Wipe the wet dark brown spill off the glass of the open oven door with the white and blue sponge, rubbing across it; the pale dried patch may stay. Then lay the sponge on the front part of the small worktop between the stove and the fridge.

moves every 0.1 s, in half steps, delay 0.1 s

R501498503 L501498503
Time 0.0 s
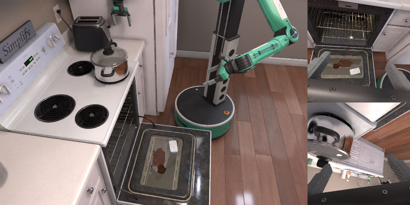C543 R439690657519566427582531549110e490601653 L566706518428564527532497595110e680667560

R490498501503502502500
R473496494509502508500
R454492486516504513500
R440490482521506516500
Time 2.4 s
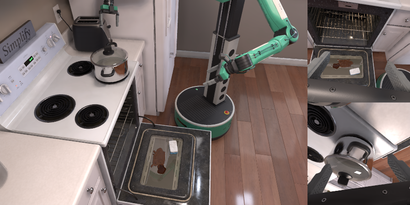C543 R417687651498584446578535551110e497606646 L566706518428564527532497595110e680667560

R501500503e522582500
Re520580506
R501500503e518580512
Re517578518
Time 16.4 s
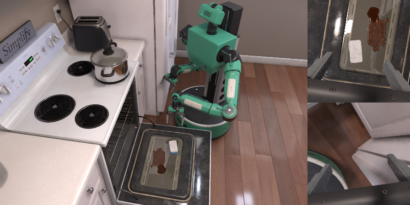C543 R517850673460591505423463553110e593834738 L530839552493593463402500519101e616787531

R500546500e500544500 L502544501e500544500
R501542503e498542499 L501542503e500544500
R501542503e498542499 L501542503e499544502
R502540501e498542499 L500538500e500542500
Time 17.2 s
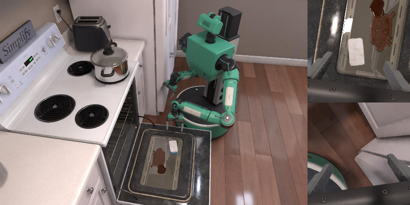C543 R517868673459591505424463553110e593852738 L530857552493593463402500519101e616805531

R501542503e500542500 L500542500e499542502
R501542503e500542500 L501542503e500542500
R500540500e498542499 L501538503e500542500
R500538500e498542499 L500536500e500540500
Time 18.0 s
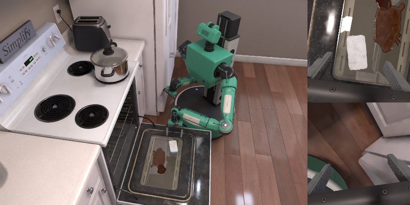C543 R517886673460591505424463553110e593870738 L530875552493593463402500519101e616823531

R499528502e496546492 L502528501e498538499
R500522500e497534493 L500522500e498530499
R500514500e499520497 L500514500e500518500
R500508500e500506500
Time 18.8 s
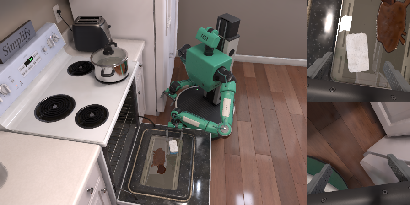C543 R517892673459591505424463553110e593880737 L530881552493593463402500519101e616831530

L498528499503486499493
L497540498503478499500
L497548498503474499496
L495556497503476499500
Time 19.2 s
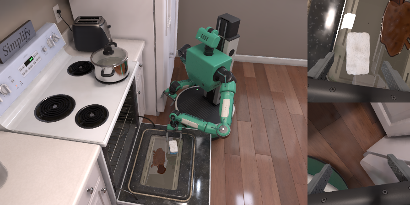C543 R517892673460591505424463553110e593880737 L530888552498593464400500507090e615834532

L497558491503480499500
L498554489502486501500
L500548486
L502538487
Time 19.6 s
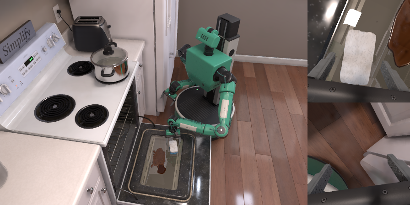C543 R517892673460591505424463553110e593880737 L529900550503594466400500494090e613839536

L502530489
L502516494
hold
hold
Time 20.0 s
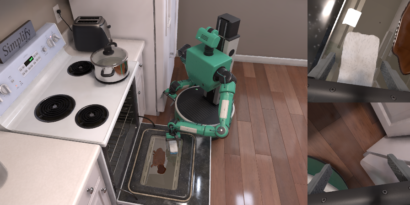C543 R517892673460591505424463553110e593880737 L529906548502594466400500494090e614841537

L500498500500500500460
L500498500500500500460
L499498502500500500460
L499498502500500500476
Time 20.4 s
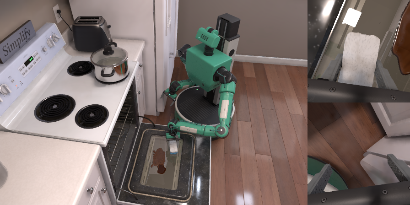C543 R517892673460591505424463553110e593880737 L529906548502594466400500494051e614841537

L502500501
L502500501500500500496
hold
hold
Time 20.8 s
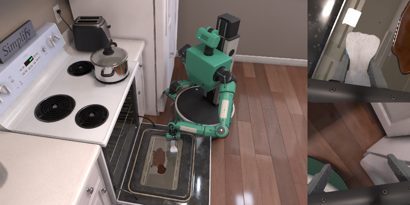C543 R517892673460591505424463553110e593880737 L529906548502594466400500494037e614841537

hold
hold
L500474500
L499452494500502500500
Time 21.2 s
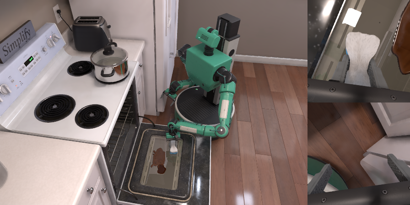C543 R517892673460591505424463553110e593880737 L529905548502594466400500494037e614841537

L497448472500514500500
L495462446500526500500
L492478430500532500500
L490492424500536500500
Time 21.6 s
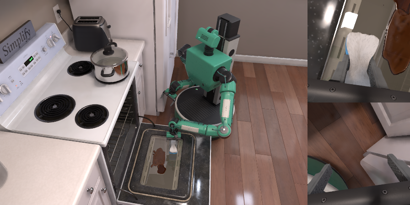C543 R517892673459591505424463553110e593880737 L528896540498594466400500507037e617836533

L492498422500536500500
L492500425499536502500
L490498424499536502500
L492498425500538500500
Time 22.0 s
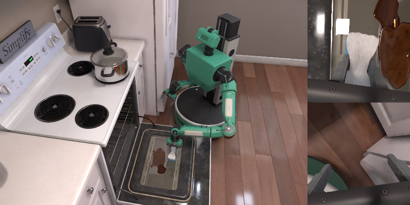C543 R517892673459591505424463553110e593880737 L526896523489594468406500533037e622830528

L490498424500538500500
L492498422499536502500
L492498425499536502500
L493504431500536500500
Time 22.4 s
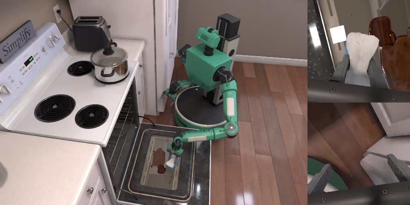C543 R517892673459591505424463553110e593880737 L524897506481594472418500557037e625825526

L494522448500526500500
L495540468499516502500
L499546487499508502500
L501538498
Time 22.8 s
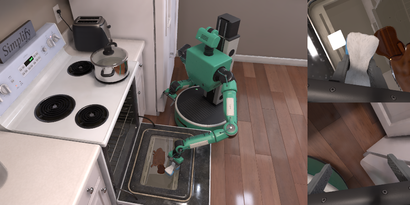C543 R517892673460591505424463553110e593880737 L524903496476594476429500571037e624825526

L501522503
hold
hold
L501506503
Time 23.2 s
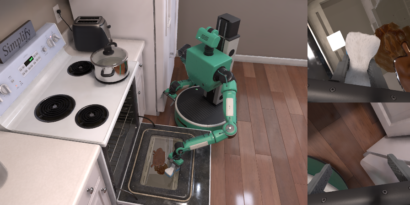C543 R517892673459591505424463553110e593880737 L523906496475594476430500571038e624827527

L495504511
L487504520
L481504526
L480502527
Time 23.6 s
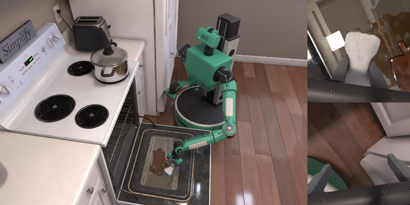C543 R517892673459591505424463553110e593880737 L522907498475594476429500571037e623828527

L480502530
L481502528
L480502527
L480504527
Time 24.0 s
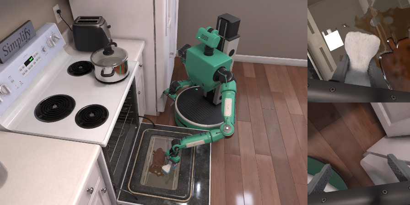C543 R517892673459591505424463553110e593880737 L518906503475594475429500571037e619829528

L481504528
L482502527
L480502527
L478502529
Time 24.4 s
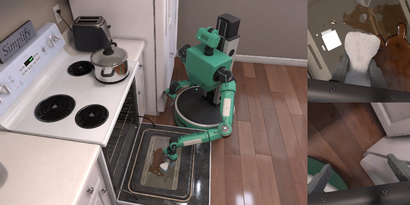C543 R517892673459591505424463553110e593880737 L514907508476594475429500571037e616830529

L481502528
L482504527
L480504527
L480502527
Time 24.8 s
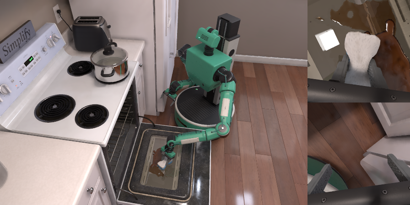C543 R517892673459591505424463553110e593880737 L509907513476594476429500571038e612831531

L482502527
L482502527
L480502527
L480502527
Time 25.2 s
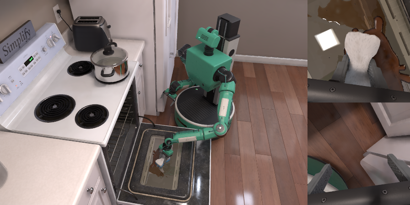C543 R517892673459591505424463553110e593880737 L505907518475594476430500571037e609832532

L480502527
L480502527
L482502527e478500507
L481502528
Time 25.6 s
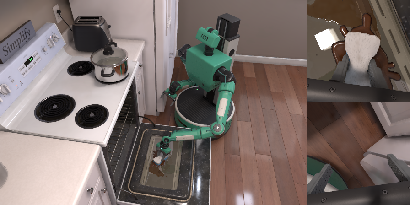C543 R517892673459591505424463553110e593880737 L501907522476594476429500571037e605833534

L480502527
L481504526
L477504521
L472502510
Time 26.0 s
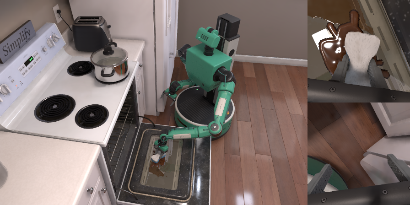C543 R517892673459591505424463553110e593880737 L497907527475594476430500571037e601833536

L468502493
L468502479
L471502468
L473502465
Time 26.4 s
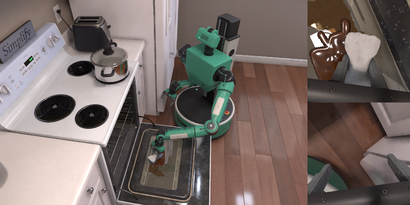C543 R517892673459591505424463553110e593880737 L490907525476594476430500571037e594833538

L481502463
L492502461
L507502464
L520502470
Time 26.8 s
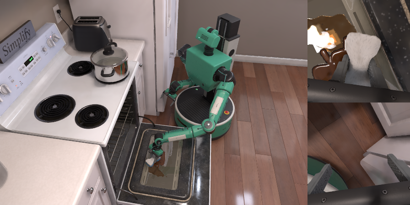C543 R517892673460591505424463553110e593880737 L487907517475594476430500571037e590831540

L526502472
L528502473
L528502476
L529502474
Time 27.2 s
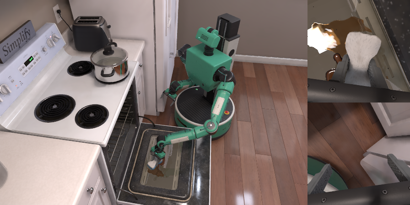C543 R517892673460591505424463553110e593880737 L492907511475594476430499571037e593831538

L528504473
L528504473
L529502474
L528502476
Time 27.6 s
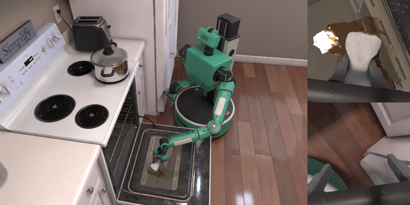C543 R517892673460591505424463553110e593880737 L497907506475594476430499571037e598831536

L528504476
L529504474
L529504474
L529504474
